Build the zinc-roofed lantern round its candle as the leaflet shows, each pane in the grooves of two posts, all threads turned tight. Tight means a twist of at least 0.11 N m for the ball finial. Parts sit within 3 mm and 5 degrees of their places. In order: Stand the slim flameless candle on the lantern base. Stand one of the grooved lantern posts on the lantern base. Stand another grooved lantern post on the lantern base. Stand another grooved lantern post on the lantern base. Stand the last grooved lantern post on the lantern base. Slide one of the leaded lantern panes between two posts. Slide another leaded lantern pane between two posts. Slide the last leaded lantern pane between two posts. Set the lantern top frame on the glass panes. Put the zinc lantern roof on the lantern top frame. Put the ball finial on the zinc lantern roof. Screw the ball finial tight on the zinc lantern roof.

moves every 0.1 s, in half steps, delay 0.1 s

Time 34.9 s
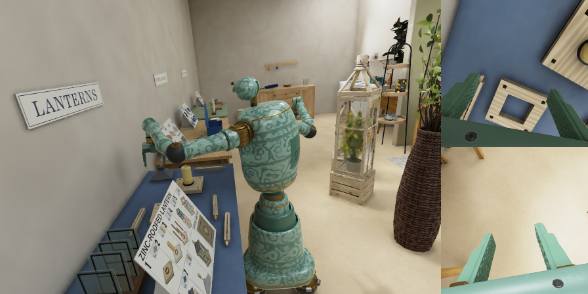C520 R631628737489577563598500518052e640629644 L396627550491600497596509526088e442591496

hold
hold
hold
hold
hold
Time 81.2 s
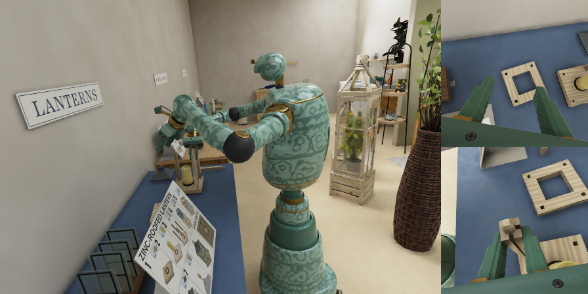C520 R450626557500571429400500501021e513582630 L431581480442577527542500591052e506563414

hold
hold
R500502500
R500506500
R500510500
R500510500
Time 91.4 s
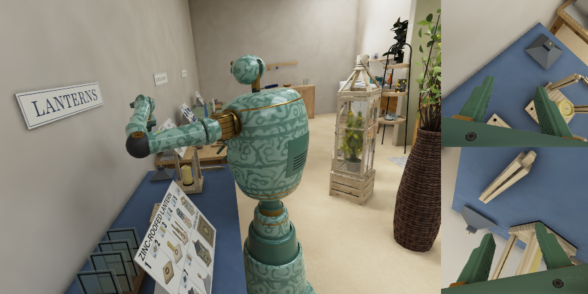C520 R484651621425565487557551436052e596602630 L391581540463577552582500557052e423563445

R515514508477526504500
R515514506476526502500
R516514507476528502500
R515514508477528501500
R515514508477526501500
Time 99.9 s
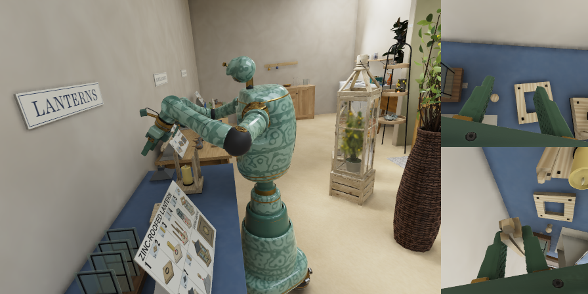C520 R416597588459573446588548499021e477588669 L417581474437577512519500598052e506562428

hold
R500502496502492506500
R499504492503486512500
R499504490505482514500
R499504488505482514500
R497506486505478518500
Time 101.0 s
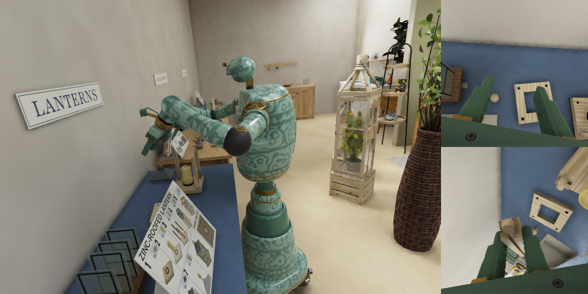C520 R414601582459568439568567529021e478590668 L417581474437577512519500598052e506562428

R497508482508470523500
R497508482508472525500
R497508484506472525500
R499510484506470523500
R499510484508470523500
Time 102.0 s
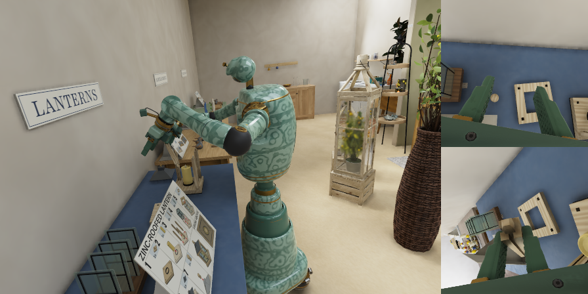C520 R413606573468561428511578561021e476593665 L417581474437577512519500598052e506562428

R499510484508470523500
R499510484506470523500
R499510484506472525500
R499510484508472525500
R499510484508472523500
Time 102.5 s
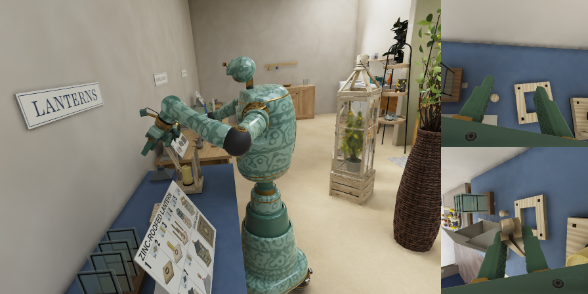C520 R412609568475560424477573565021e474592662 L417581474437577512519500598052e506562428

R499510484508470523500
R499512484508470523500
R499510484508472525500
R499510484508472525500
R499510484508470523500
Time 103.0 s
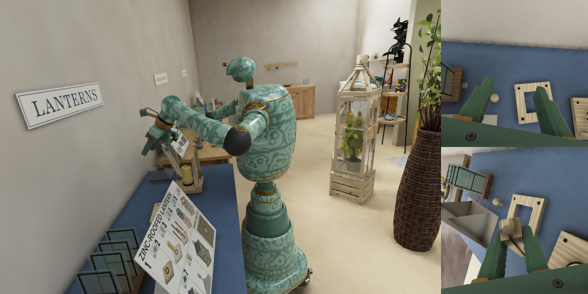C520 R412612564482561423446559559021e471591658 L417581474437577512519500598052e506562428

R499510486506470523500
R499512486506472523500
R499512484508472525500
R497510484508470525500
R499510486508470523500
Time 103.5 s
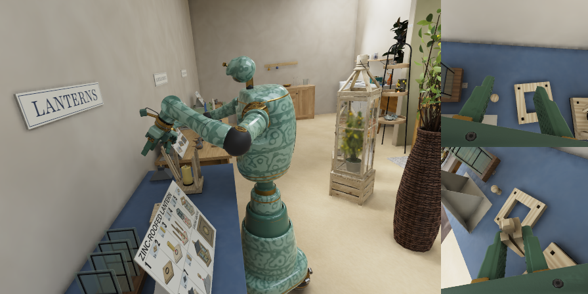C520 R411615560489563423421541545021e468590653 L417581474437577512519500598052e506562428

R499510486508472523500
R499512486508472525500
R499512486508472523500
R497510486508472523500
R497510488506474521500
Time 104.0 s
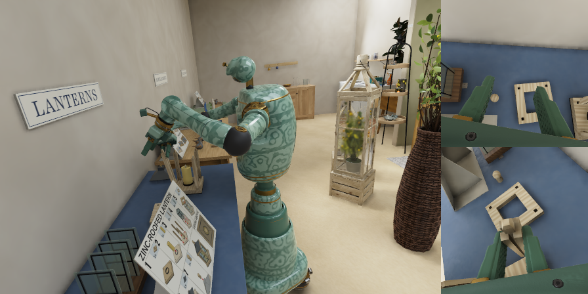C520 R411619556496567426405520523021e464587647 L417581474437577512519500598052e506562428

R499508490505478518500
R501506492505482514500
R501506492505484514500
R501506492505484512500
R498502496503490508500
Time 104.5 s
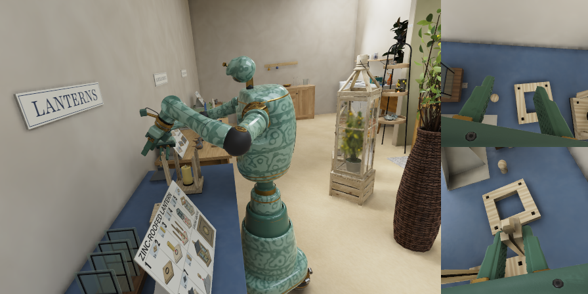C520 R410621553499570429400504504021e462586642 L417581474437577512519500598052e506562428

R500500498
hold
hold
R515500509
R529504518
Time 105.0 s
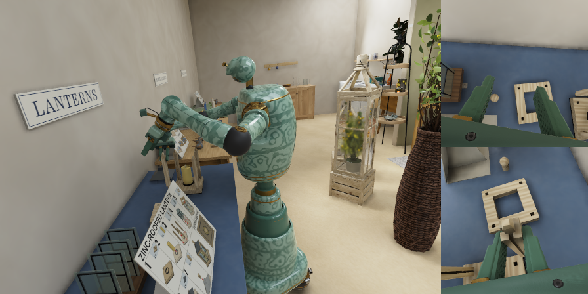C520 R410622552500571430400500500021e462585641 L417581474437577512519500598052e506562428

R538510525
R540514525
R527518516
R512522507
R504516502
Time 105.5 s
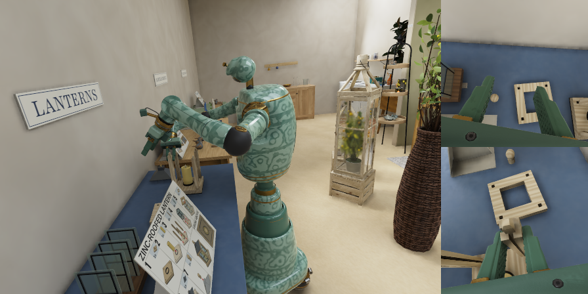C520 R418625557499571430400500500021e466588650 L417581474437577512519500598052e506562428

R502506500
hold
hold
R500500500
R500504500
R500508500
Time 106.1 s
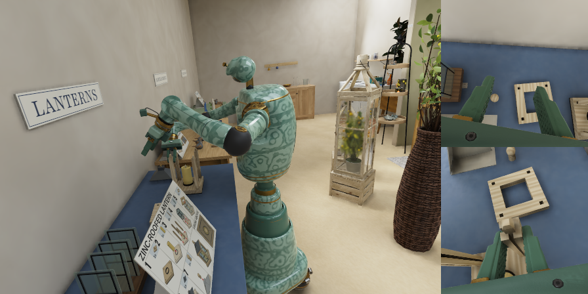C520 R418627558500571430400500500021e466589650 L417581474437577512519500598052e506562428

R500510500
R500510500
R500510500
R502510500
R502510500
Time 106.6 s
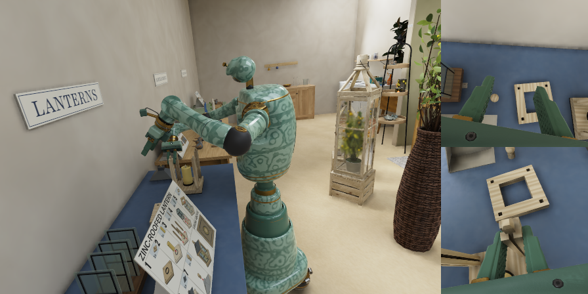C520 R418630557500571430400500500021e467591650 L417581474437577512519500598052e506562428

R502508500
R500508500
R500510500
R502510500
R502498500
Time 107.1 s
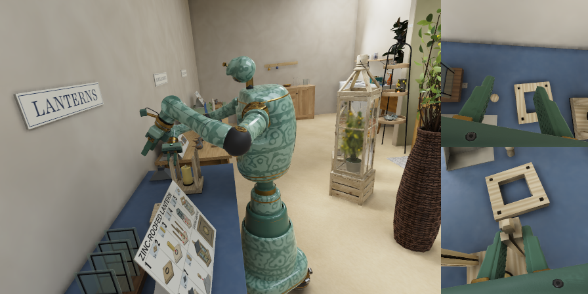C520 R418632557500571430400500500021e467592649 L417581474437577512519500598052e506562428

hold
hold
hold
hold
hold
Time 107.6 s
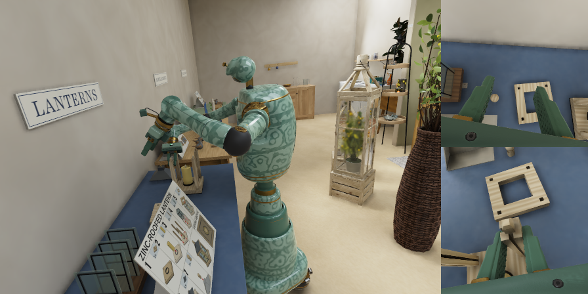C520 R418632557500571430400500500021e467592649 L417581474437577512519500598052e506562428

R500500500500500500531
hold
hold
hold
hold
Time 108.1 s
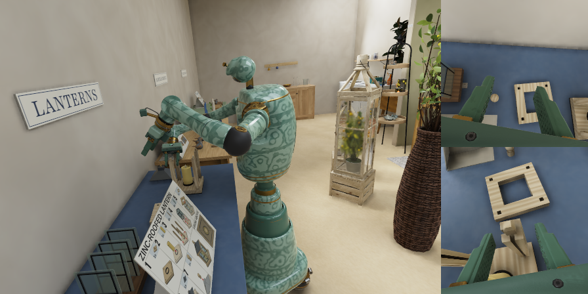C520 R418632557500571430400500500052e467592649 L417581474437577512519500598052e506562428

hold
hold
hold
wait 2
R501480510 L493512483500498498500
R503458518 L485528463500496498497
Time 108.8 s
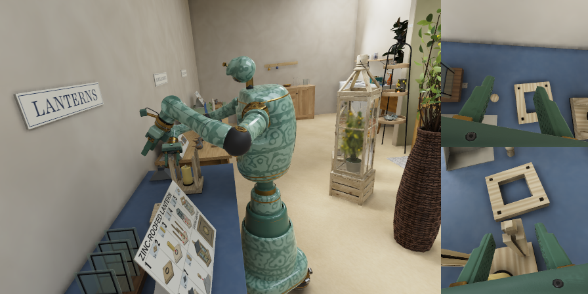C520 R418632558500571430400500500052e467592649 L416581474437577512519500598052e506562428

R502434528 L476544442500494496500
R501422540 L471554430498492494500
R501434564500506498500 L466562421498492494500
R504458587500512498500 L464564419498492494496
R504482601502516498500 L464564417498490494500
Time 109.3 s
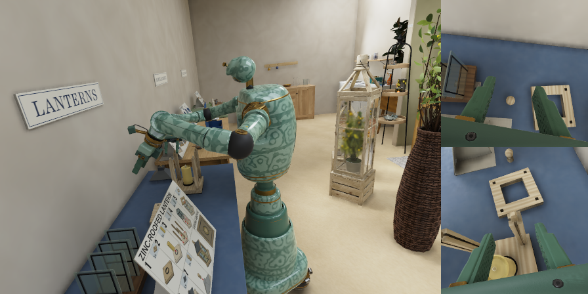C520 R418616569498571430400500503052e468584658 L409595457441580508513500599045e508565427

R504496607502516498500 L466562417500490494500
R504502607502518498500 L464564417500490496500
R506506607502518498500 L464564417498492496496
R510516605502520498500 L466562419498492494500
R512524603502520498500 L468556425498492494500
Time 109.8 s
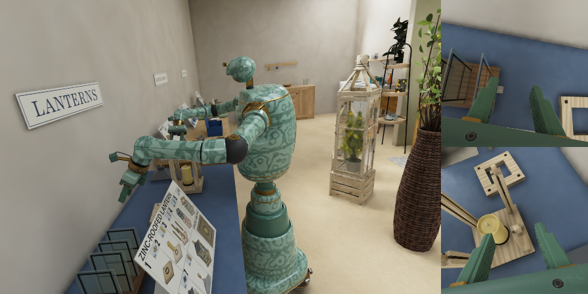C520 R420616597487573433402501519052e481581677 L400612435445583503505500600041e503569429

R519536598502522498500 L474544442498492496500
R523548590502522500500 L483532461498494498500
R528562580502522500500 L492516479
R533572573504522498500
R536578561504524498500
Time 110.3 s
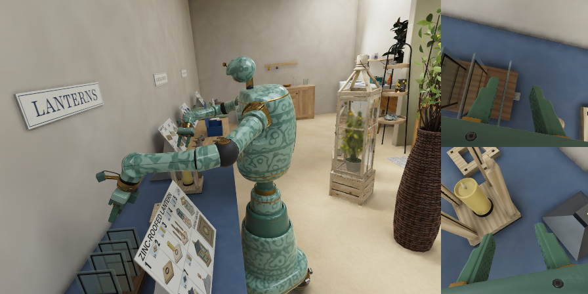C520 R425628620474574438408501539052e500581690 L395621424448585500501500600041e495573433

R538582551502522498500
R537582543502520498500
R535578539502518498500
R528562530502516500500
R518542521502510500500
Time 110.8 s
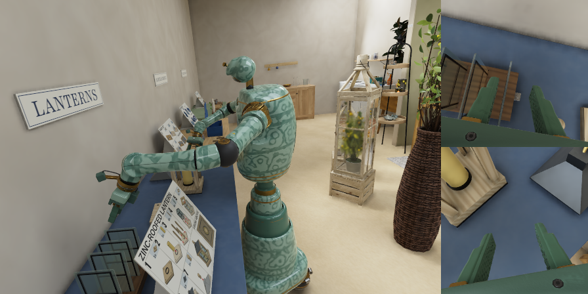C520 R435649632465576445417501555052e513582695 L395621424447585500501500600041e495573433

R511520511502506500500
hold
R502500500500500500500
R500500500
hold
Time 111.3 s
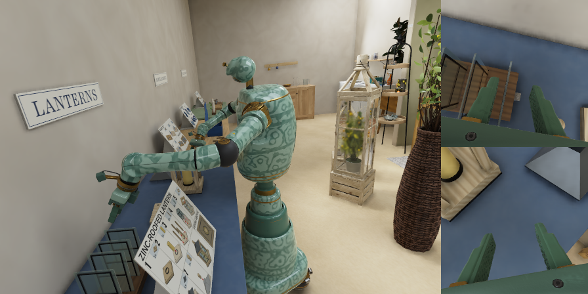C520 R436652634463576447419500558052e515582695 L395621424447585500501500600041e495573433

L500502500
L498514498
L498528496502498500500
L498538496
L498542496
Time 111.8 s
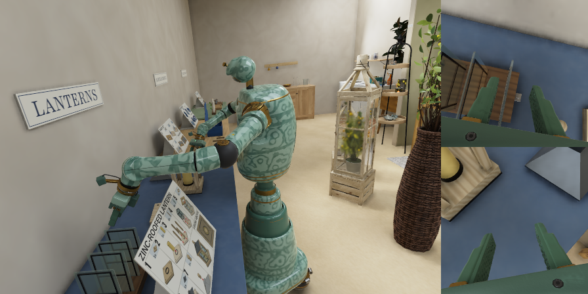C520 R436653634463576447419500558052e515583695 L394625423447585500500500600041e495574434

L498540500
L500536500
L500532500
L500528500
L500516500
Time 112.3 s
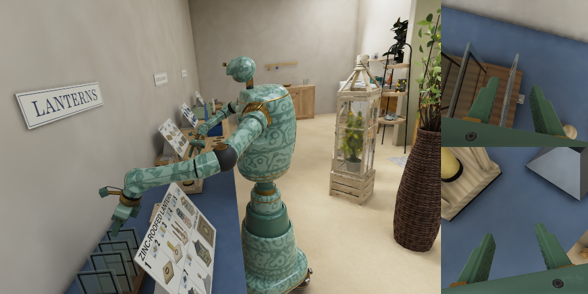C520 R436653634463576447419500558052e515583695 L394635423447585500500500600041e494578435

hold
L502498500
L502498500500500500460
hold
hold
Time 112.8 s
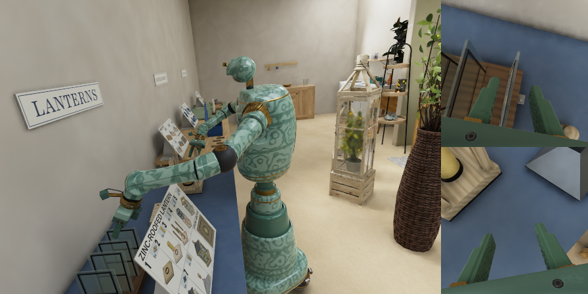C520 R436653634463576447419500558052e515583695 L394636423447585500500500600023e494579436

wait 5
L500498502
hold
hold
hold
L502478500
L502454502
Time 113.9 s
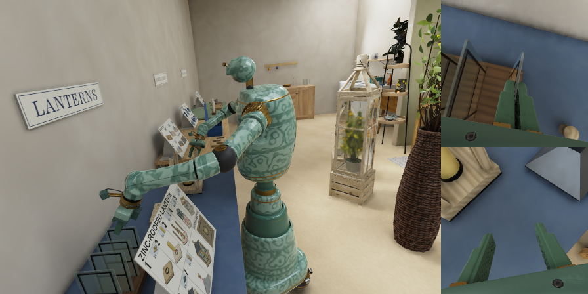C520 R436653634463576447419500558052e515583695 L394636423448585500500500600003e493579436

L502428506500502502500
L503414516500504502500
L503418542500512500500
L503432570500520500500
L501446592500526500500
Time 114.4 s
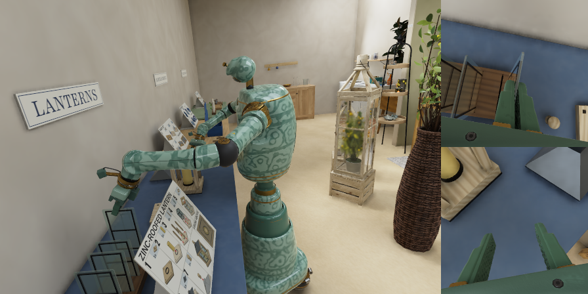C520 R436653634463576447419500558052e515583695 L394617429447585503506500600003e495573433

L502454602500528500500
L502458606500530500500
L504458607500530500500
L504458607500530500500
L504460607500532500500e475484514
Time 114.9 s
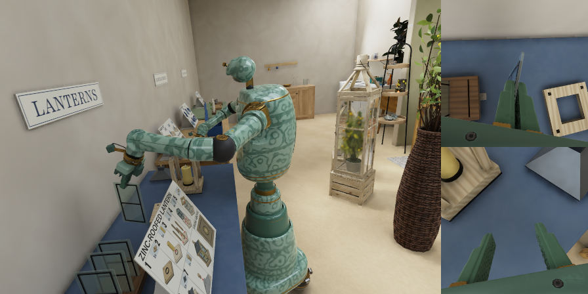C520 R436653634463576447419500558052e515583695 L395606455450585515530500595003e493570434

L504458607500532500500
L504458607500530500500
L504458607502530500500
L504458605502530500500
L504458605500530500500
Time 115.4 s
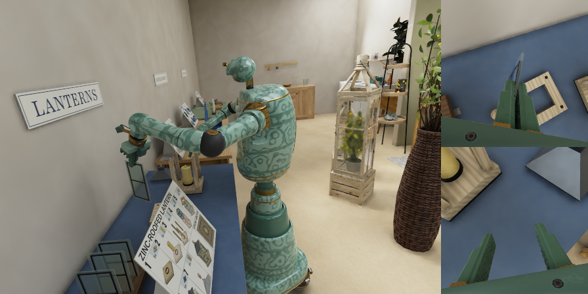C520 R436653634463576447419500558052e515583695 L395596483456585529555500584003e485566439

L504458605500528502500
L506460603500528502500
L506460603500530500500
L506458603500530500500
L506460605500530500500
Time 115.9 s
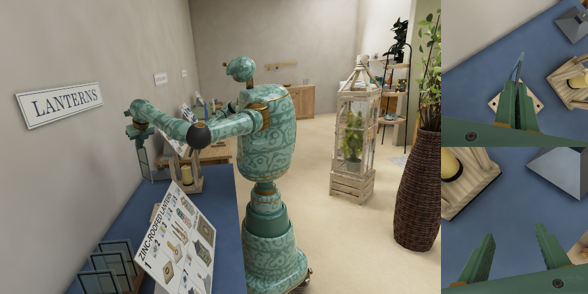C520 R436653634463576447419500558052e515583695 L396585511465585540575500566003e474562450

L512464605500530500500
L516468606500530500500
L522472604500532502500
L526476604500532502500
L532482605502532500500
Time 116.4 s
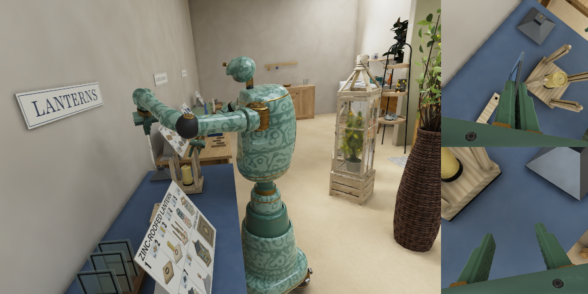C520 R436653634463576447419500558052e515583695 L400577539477585547591500543003e463555465

L536488605502532500500
L542494603500532500500
L547496600500532500500
L549502594500530500500
L548506584500528500500
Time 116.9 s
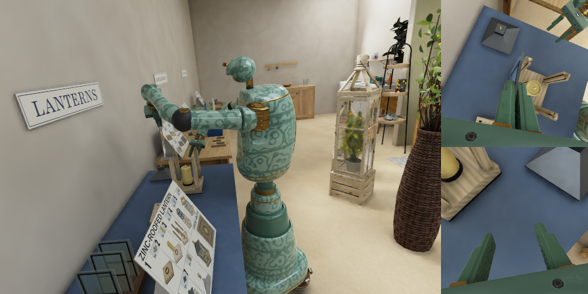C520 R436653634463576447419500558052e515583695 L410575566492585552599500515003e457553482

L539506565500522500500
L527504544500516500500
L514500523
hold
hold
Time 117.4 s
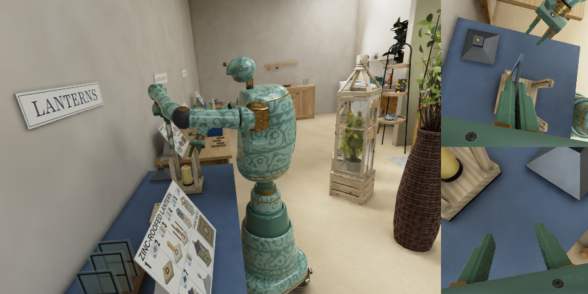C520 R436653634463576447419500558052e515583695 L417577579500585552600500500003e455552493

hold
hold
L496512496502500500500
L492526493
L492532495502500498500
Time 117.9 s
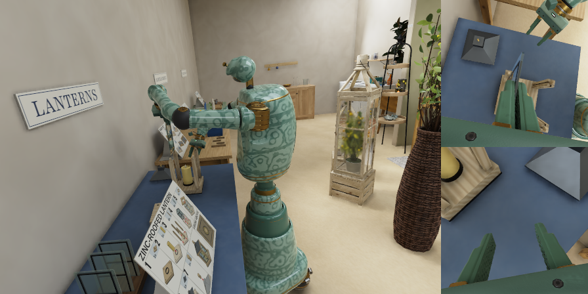C520 R436653635463576447419500558052e515583695 L417578578500585553600500500003e455553493

L498526498
L502514500
L502504500
hold
hold
L502498498
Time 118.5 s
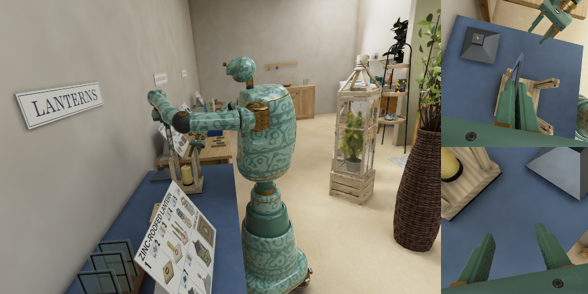C520 R436653634463576447419500558052e515583695 L416583578500584554600499500003e455557492

hold
L500500498
L500504498
L500508498
L502510498
hold
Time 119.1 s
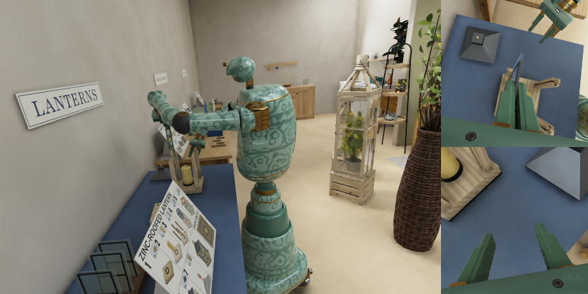C520 R436653634463576447419500558052e515583695 L416584578501584554600499500003e455558491

hold
hold
hold
L500518500
L500540500
L500560500
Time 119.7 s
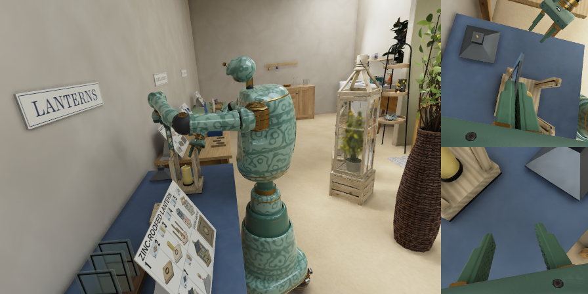C520 R436653634463576447419500558052e515583695 L416587578500584554600499500003e455559491

L500570500e502550494
L502574500
L502574500
L502574500
L502574500
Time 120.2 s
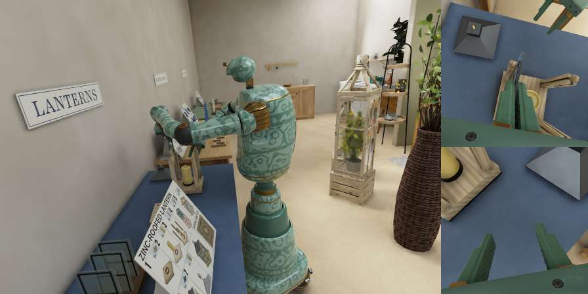C520 R436653634463576447419500558052e515583695 L416605578500584554600499500003e456571489

L502574500
L500572500
L500564500
L502552500
L502536500
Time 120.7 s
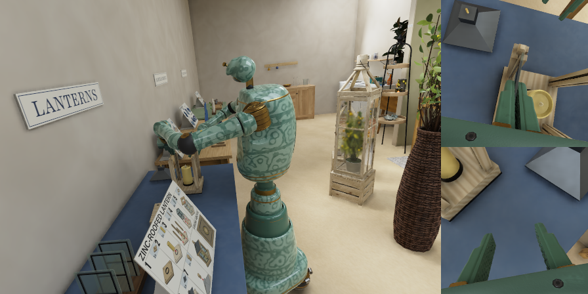C520 R436653634463576447419500558052e515583695 L416624578501584554600499500003e457581490

L500524500
L500510500
hold
hold
L502498500500500500537
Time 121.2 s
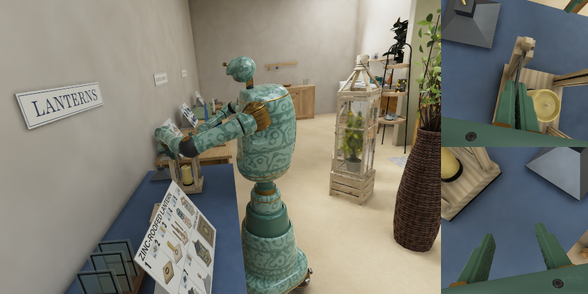C520 R436653634463576447419500558052e515583695 L416630578501585553600499500003e458584490

hold
hold
hold
hold
hold
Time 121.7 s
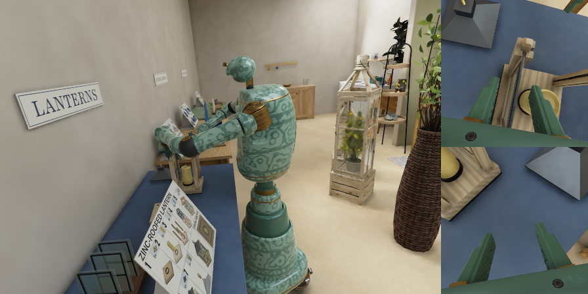C520 R436653634463576447419500558052e515583695 L416630578501585553600499500040e458584490

hold
L500480500
L500456498
L501430492500498500500
L502420478500492500500
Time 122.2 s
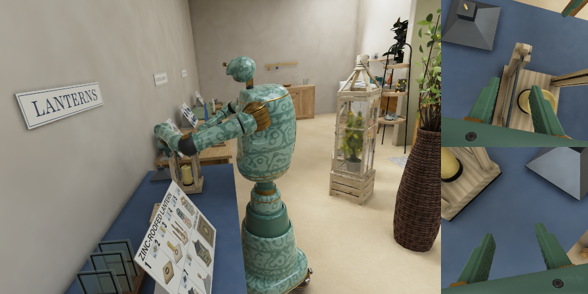C520 R436653634463576447419500558052e515583695 L416624578501585553600499500040e458582490

L498442446500482500500
L495474413500470500500e520502419
L494496397500464500500
L494502395500464500500
L494504399500466500500
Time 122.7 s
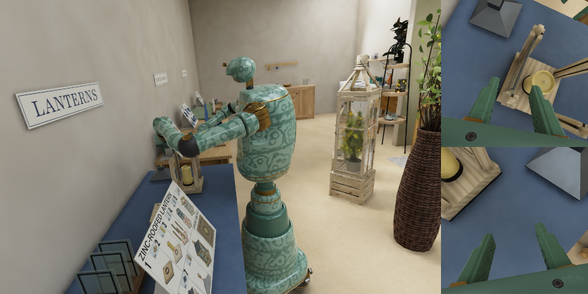C520 R436653634463576447419500558052e515583695 L415614560488584552597500523040e461578474

L495504407500468500500
L496504425500476500500
L498502448500484500500
L500500474500492498500
hold
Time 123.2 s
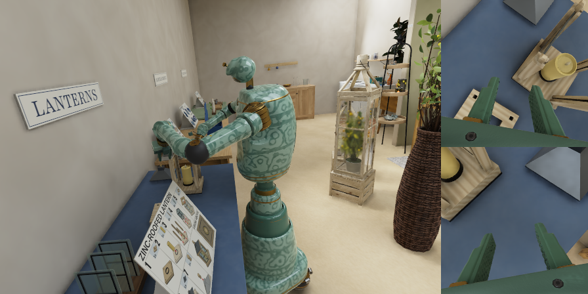C520 R436653634463576447419500558052e515583695 L414615540477584549590500544040e470579457

L500500500498500500500
hold
hold
hold
B498505497
B495513491
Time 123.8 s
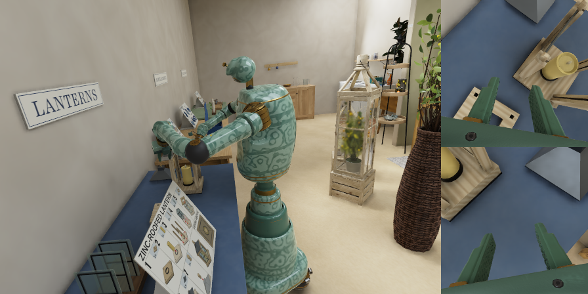C520 R436653634463576447419500558052e515583695 L414615540477585548590499544040e470579457

B491521484
B487529478
B485537473
B483543469
B481546467
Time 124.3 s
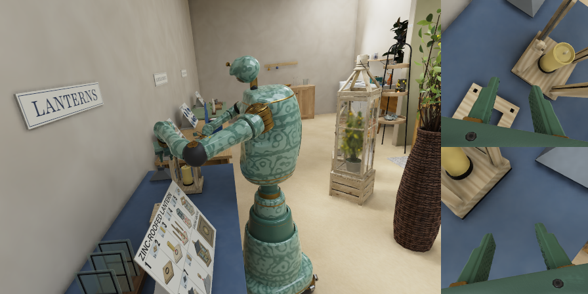C520 R446653629459576450422500563052e528583685 L418615536480585549592500538040e468579450

B481548466
B481548466
B482545467
B483541470
B485535475
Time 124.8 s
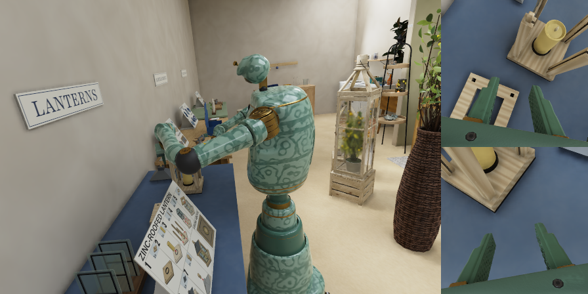C520 R463652616454576455431500572052e552583661 L424615527486585551596500527040e464579435

B488528480
B492519486
B496510493
hold
hold
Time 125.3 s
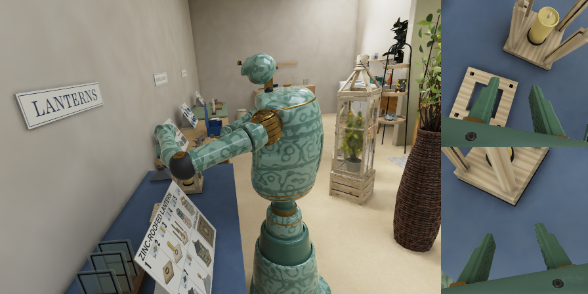C520 R472652608451576458435500576052e564583648 L427615522489585552598500521040e461579428

hold
hold
hold
hold
L494500479500492500500
